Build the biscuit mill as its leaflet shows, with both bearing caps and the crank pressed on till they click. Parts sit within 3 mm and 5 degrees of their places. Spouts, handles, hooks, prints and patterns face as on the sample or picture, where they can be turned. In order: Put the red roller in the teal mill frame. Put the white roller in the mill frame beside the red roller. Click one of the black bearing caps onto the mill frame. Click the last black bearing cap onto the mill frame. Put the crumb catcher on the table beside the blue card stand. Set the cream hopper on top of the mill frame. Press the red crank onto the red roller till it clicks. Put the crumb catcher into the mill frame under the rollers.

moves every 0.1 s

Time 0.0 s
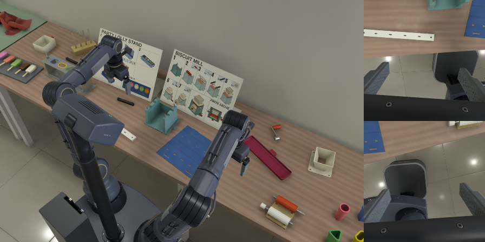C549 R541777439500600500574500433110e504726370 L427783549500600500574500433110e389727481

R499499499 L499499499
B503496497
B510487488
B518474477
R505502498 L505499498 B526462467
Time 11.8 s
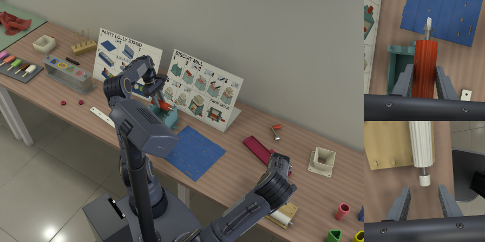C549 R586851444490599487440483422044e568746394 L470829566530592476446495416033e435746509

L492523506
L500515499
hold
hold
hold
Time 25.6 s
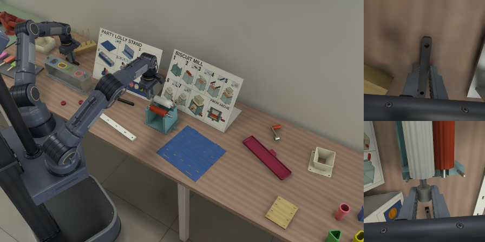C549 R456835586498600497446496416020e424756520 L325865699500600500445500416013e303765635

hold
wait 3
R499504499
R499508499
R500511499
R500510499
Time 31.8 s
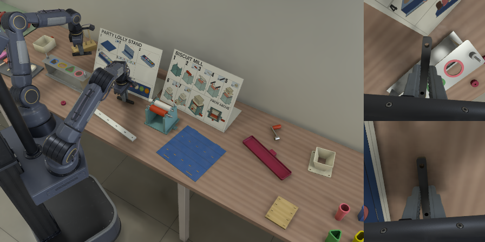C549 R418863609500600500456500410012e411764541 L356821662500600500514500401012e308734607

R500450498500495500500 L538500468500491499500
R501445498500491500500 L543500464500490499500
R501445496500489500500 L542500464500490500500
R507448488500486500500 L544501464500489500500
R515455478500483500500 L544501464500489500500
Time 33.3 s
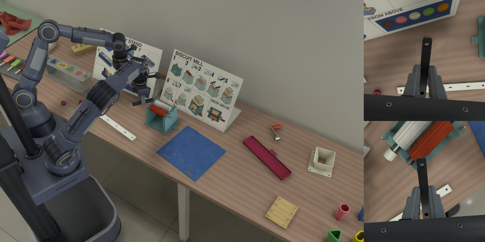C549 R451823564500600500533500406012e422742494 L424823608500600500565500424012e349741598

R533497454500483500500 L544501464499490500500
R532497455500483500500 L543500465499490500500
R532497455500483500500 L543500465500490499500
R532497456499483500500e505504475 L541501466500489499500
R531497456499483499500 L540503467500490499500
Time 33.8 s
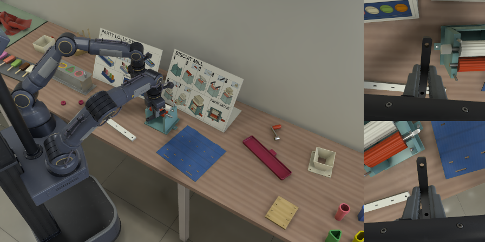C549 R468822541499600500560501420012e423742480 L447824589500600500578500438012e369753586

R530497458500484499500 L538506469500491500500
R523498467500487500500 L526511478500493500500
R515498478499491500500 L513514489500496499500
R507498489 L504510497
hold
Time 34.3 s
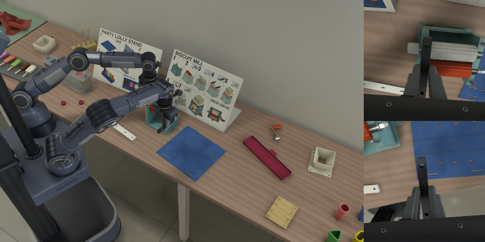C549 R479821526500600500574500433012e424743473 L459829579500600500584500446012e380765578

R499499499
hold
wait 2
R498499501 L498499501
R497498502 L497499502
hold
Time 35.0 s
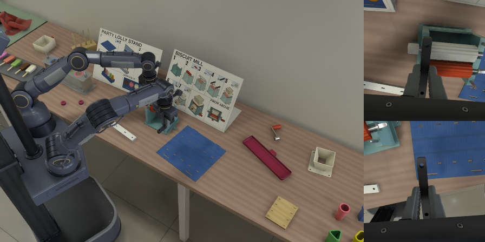C549 R478821526500600499574500433012e424743473 L459829580500600500584500446012e380764578

hold
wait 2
L498501501
L498503501
L498505501
L498505501
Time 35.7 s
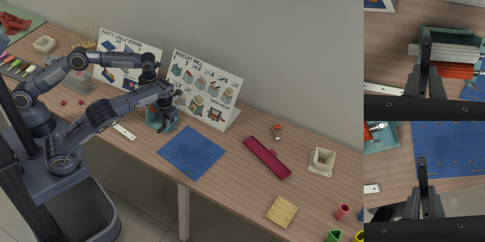C549 R478821526500600499574500433012e424743473 L459830580500600500584500446012e380764579

L498506500
L498505500
L498505500
L498505501
L498506501
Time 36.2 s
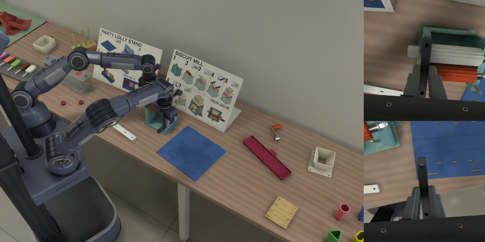C549 R478821526500600499574500433012e424743473 L458834580500600500584500446012e380765579

L498505501
L498505500
L498505500
L498506500
L498505500
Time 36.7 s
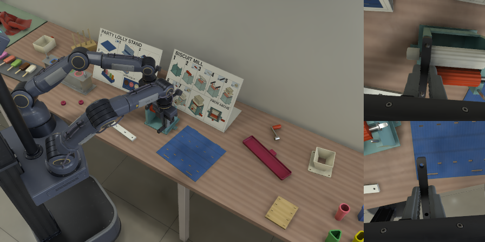C549 R478821526500600499574500433012e424743473 L458837580501600500584499446012e380765579

L498505500
L498505500
L499506500
L499509500
L499511500
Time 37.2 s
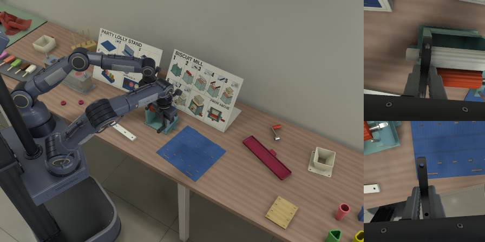C549 R478821526500600499574500433012e424743473 L458838580501600500584499446012e381766579

L498512500
hold
hold
L498506501
L498500500500501501510
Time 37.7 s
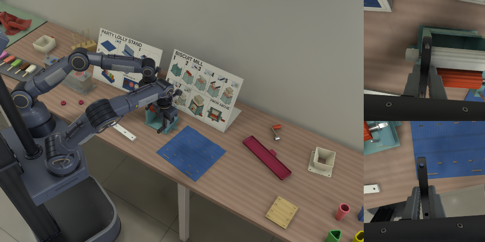C549 R478821526500600499574500433012e424743473 L459838580501600500584499446012e381766579

L498499500
hold
hold
R498499502501499500500 L498497500
R499500511501498500500 L498486500
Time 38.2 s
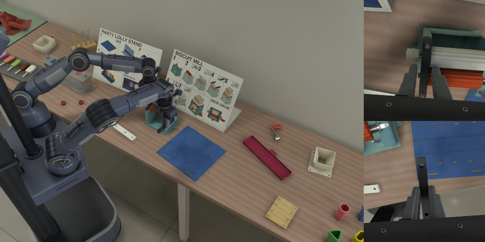C549 R478821526500600500575500434012e424743473 L458838580500600500584500446022e381766579

R500501523500497500500 L495475503
R502502537500496500500 L481473512500499500500
R503503548500495499500 L465478524500498500500
R502503552500494499500 L455484531
R502504555500493499500 L450487533500498500500
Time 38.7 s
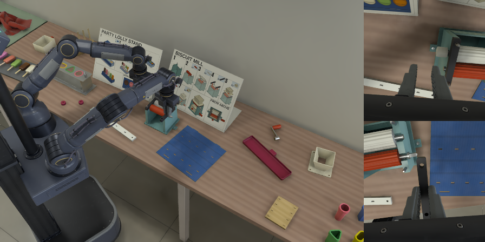C549 R480823548500600500580500441012e431749486 L444827590501600500585499447022e369752585

R503505551501494499500 L450490532e460472524
R503508546501495500500 L451490532500498501500
R502512532501496500500 L452491532
R500516515 L454492530500498501500
R499511505 L462492524
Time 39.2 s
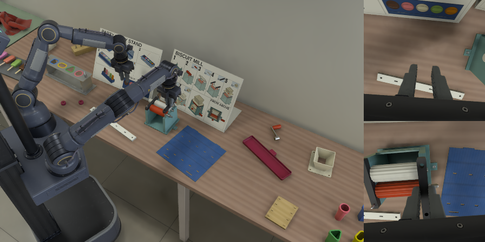C549 R482829565500600500584501446012e436759502 L421822606500600500587500450022e348739595

R499504500 L472494517500499500500
L486497509
L495499503
hold
hold
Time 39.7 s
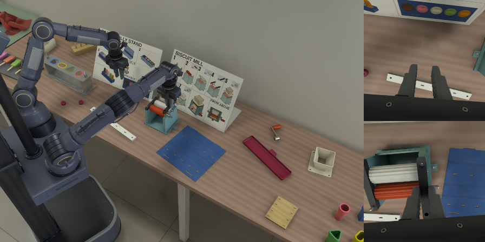C549 R482829565500600501584501446012e436759502 L416821610500600500587500450022e342737597

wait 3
L500500499
hold
hold
L499499499
hold
R499500500
R499503500499500499500
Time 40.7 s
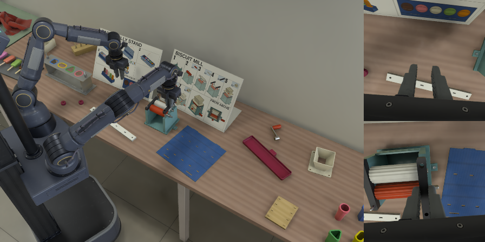C549 R482829565500600501584501446012e436759502 L416821609500600500587500450022e343737596

R498505499
R498505499
R499505499
R499505499
R499506499
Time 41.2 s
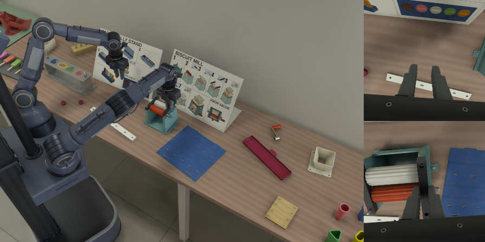C549 R482833565500600500584500446012e436760502 L416821609500600500587500450022e343737596

R500505499
R500505500
R499505500
R499506499e504505500
R499505499e504505500
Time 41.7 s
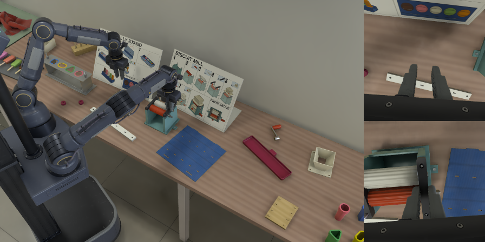C549 R482835565500600500584499446012e437761502 L416821609500600500587500450022e343737596

R499505499e503505501
R499505500e502504502
R499505500
R499505500
R499506499
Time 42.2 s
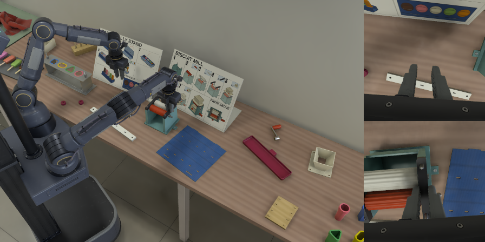C549 R482838565501600500584499446012e438762502 L416821609500600500587500450022e343737596

R499508499
R499510499
R499512499499500500500
R499513499
hold
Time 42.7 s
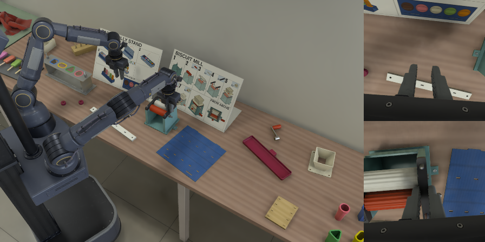C549 R482839565501600500584499446012e438762502 L416821609500600500587500450022e343737597

hold
R499506499
R499500499500500501510
R499499499
R499499500500500500500
hold
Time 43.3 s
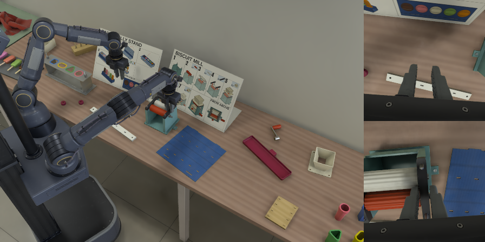C549 R482839565501600500584499446022e438762502 L416822610500600500587500450022e343737597

R499497500 L498499501
R499489499 L494501507
R497481498 L488504516
R492474490503502498500 L482507527
R486472481505505496500 L478509534
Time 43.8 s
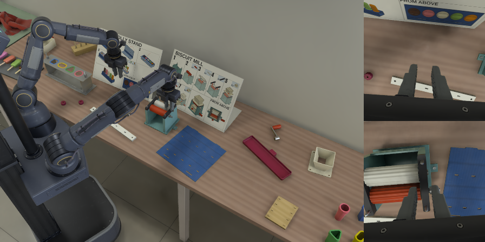C549 R481832564501600501584499445022e436758499 L412823616500600500587500450022e340737599

R481476471508507494500 L475509538
R478482466509508493500 L474510539
R477485465509508493500 L475510538
R479486468509507494500 L477509535
R483490475507506495500 L482507528
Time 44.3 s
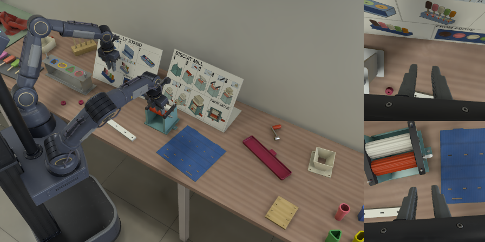C549 R471823548515598515576499435022e421740477 L400828635500600500587500450022e334738605

R488493481505504497500 L487505520
R494496490502502499500 L494502510
R498498496
hold
hold
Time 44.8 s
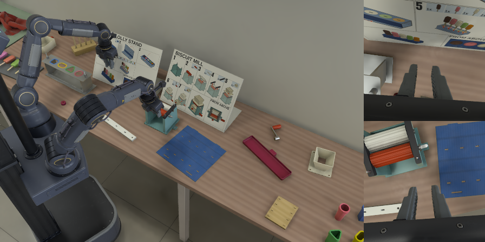C549 R468821543518597518573500431022e416736472 L397830641500600500587500450022e333739607

hold
hold
L499500499
R500499499
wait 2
R499500499
hold
B499502500
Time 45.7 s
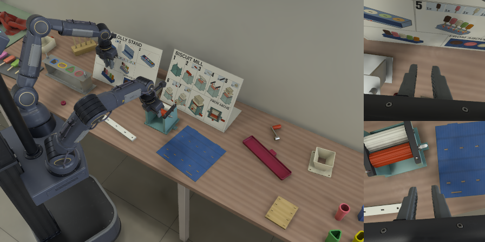C549 R468821543518597518573500432022e416736472 L397830640500600500587500450022e333739607

B497509500
B493519500
B488530501
B484539501
B482548501
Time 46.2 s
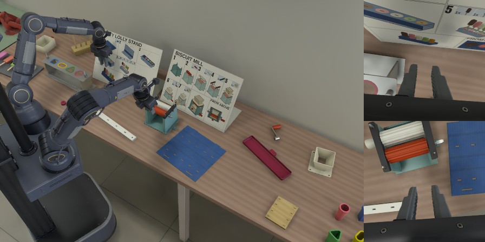C549 R460821548518597518573500432022e406736478 L389830645500600500587500451022e323739613

B479555500
B477560501
B475564501
B474567501
B475566501
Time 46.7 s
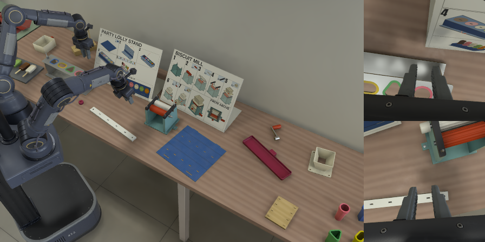C549 R429821567518597518573500432022e377736496 L358830665500600500587500451022e294739631

B476563501
B477561501
B478556501
B480551501
B483543501
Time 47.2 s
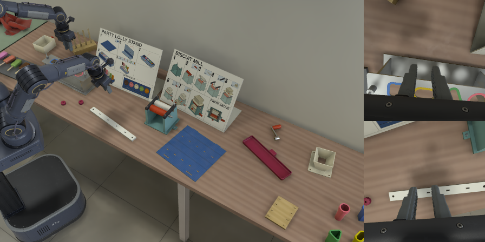C549 R402821585518597518573499432022e350736513 L330830682500600500587500451022e267739648

B487534500
B491524500
B495514500
hold
hold
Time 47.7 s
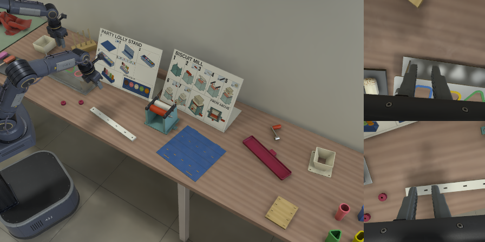C549 R391821592518597518573499432022e340736520 L320830689500600500587500451022e257739655

hold
hold
hold
hold
hold
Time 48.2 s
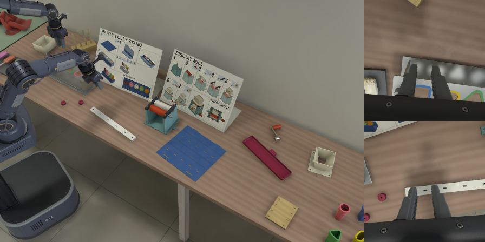C549 R392821592518597518573499432022e340736520 L320830689500600500587500451022e257739655

L493501509500500500521
L486503521
L478505534
L474506541
L471507545
